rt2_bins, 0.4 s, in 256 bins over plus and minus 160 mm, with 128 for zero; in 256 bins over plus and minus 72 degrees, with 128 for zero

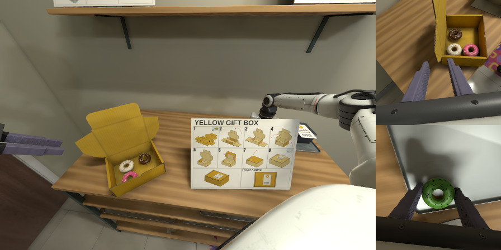R 419 -637 838, 0 0 -100, -83 -56 0, 67. L 619 214 1040, 18 -67 -72, -97 -26 0, 39. Base. Head -29 39. Camera 145 -41 1375, 68 -37 -63, -48 -88 0

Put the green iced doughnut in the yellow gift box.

0 128 128 137 128 128 128 146 128 128 128 128 128 128 177 128 128 128 128 128
